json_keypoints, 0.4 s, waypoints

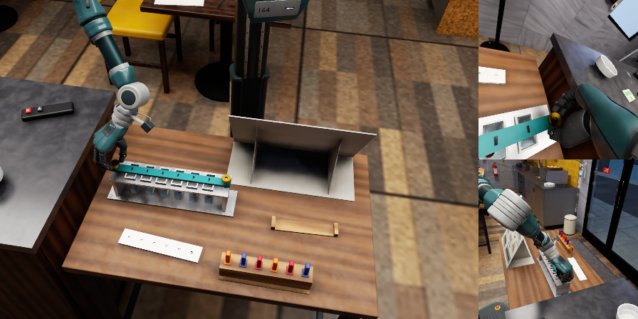R 323 -503 128, 0 0 -100, 46 -89 0, 25, tips 15 26 125, 23 66 125, 7 66 125, -10 40 66, -22 39 60. Base. Camera 1197 -329 1099, -64 15 -75, 19 98 4
{"arm": {"points": [323.4, -502.6, 248.1, 313.0, -483.2, 128.0, 333.6, -523.2, 128.2], "thumb": [14.8, 26.2, 124.5], "index": [23.4, 66.0, 125.2], "middle": [6.7, 66.4, 124.9], "ring": [-10.0, 40.2, 66.2], "little": [-21.6, 38.8, 59.6]}, "base": [0.0, 0.0, 0.000]}

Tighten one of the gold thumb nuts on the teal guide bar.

{"arm": {"points": [323.9, -502.9, 248.8, 321.8, -490.9, 128.8, 325.6, -515.5, 128.9], "thumb": [18.6, 57.2, 112.5], "index": [21.5, 51.1, 120.3], "middle": [5.5, 52.2, 119.1], "ring": [-10.0, 40.2, 63.2], "little": [-20.6, 38.8, 56.6]}}
